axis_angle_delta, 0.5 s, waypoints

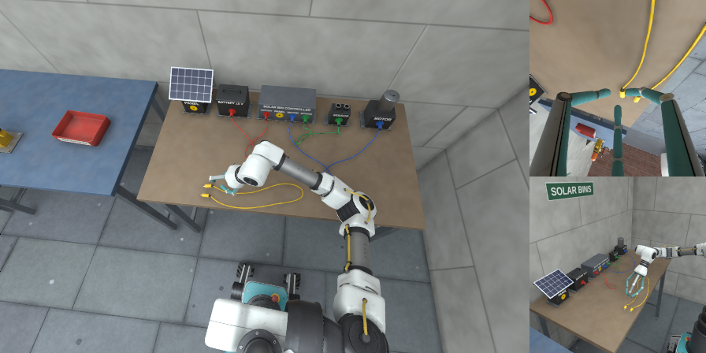R 485 260 69, 15 57 -81, -97 25 0, 32, tips 0 -22 199, 19 11 200, -19 11 199. Base. Camera 136 7 947, 41 8 -91, 18 -98 0

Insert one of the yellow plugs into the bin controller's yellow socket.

position: -1.6 3.9 -1.9; rotation: -0.02 0.11 0.99 3.9; gripper: 3.2; thumb: 0.0 0.0 0.0; index: 0.0 0.0 0.0; middle: 0.0 0.0 0.0
base: 0.0 0.0 0.0
